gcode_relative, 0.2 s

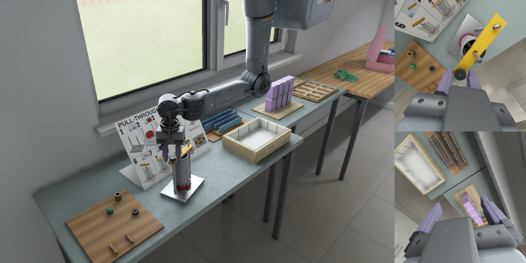R 289 -224 405, 0 0 -100, 86 -50 0, 94. L 181 534 186, 0 0 -100, -84 -54 0, 36. Base. Camera -438 1136 799, 55 -66 -51, -78 -63 -2

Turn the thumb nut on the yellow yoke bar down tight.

T2 G91 G1 X0.1 Y0.0 Z0.0 A0.2 B0.4 C24.1 S35.8
